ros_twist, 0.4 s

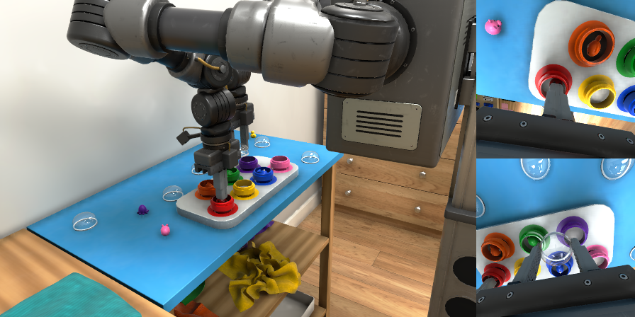R 470 -36 97, 0 0 -100, 0 -100 0, 53. L 393 149 63, 0 -1 -100, -2 -100 1, 0. Base. Camera -100 757 475, 54 -75 -39, -82 -57 -6

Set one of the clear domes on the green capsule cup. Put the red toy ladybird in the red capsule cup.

right_twist: {linear: {x: 0.000, y: 0.000, z: 0.000}, angular: {x: 0.00, y: 0.00, z: 0.00}}
right_gripper: {position: 0.050}
left_twist: {linear: {x: -0.004, y: 0.006, z: 0.000}, angular: {x: 0.00, y: 0.00, z: 0.00}}
left_gripper: {position: 0.000}
cmd_vel: {linear: {x: 0.000, y: 0.000}, angular: {z: 0.000}}
